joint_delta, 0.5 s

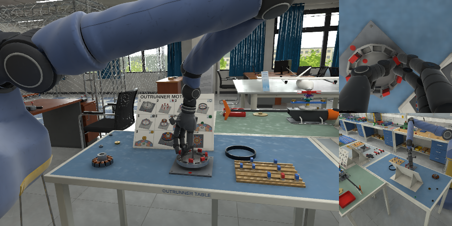R joints 21 106 -41 127 -58 7 89, 439 -592 53, 6 16 -99, 86 49 14, 0, tips 0 -10 176, 15 13 179, -15 5 176. Torso joints 656. Base. Camera -493 -601 441, 97 6 -23, 6 -100 -4

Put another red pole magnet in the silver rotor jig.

R500499499500501499499500t500503500i500497499m500499499 B500500500
